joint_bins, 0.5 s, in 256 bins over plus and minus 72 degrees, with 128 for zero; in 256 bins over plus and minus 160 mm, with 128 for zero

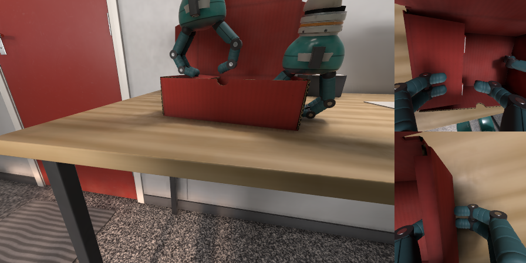R joints 109 64 -69 109 -99 88 -4, 539 -152 2, 16 -3 -99, -26 -96 -2, 5, tips 0 -24 129, 12 -2 128, -12 -2 128. L joints 116 47 -59 91 -89 97 -35, 550 34 81, 3 -13 -99, -26 -96 12, 44, tips 0 31 129, 12 -30 131, -12 -30 130. Torso joints 292. Base. Camera 177 11 95, 93 11 -35, 12 -99 0

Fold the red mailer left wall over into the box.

128 128 128 128 128 128 128 1 128 128 128 128 128 128 128 128 128 127 145 141 122 142 132 110 89 128 128 128 128 128 128 128 128 128 128 128 128 128
